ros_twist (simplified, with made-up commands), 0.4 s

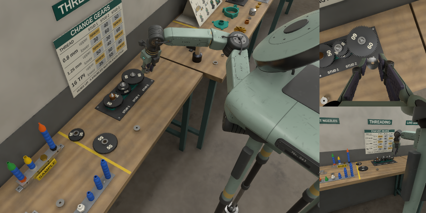R 768 4 133, 31 -1 -95, -3 -100 0, 30. Base. Camera -24 648 1015, 48 -44 -76, -68 -73 0

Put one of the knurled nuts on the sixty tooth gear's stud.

twist: {linear: {x: 0.161, y: 0.083, z: 0.016}, angular: {x: -0.01, y: 0.00, z: 0.06}}
gripper: {position: 0.017}
cmd_vel: {linear: {x: 0.000, y: 0.000}, angular: {z: 0.000}}
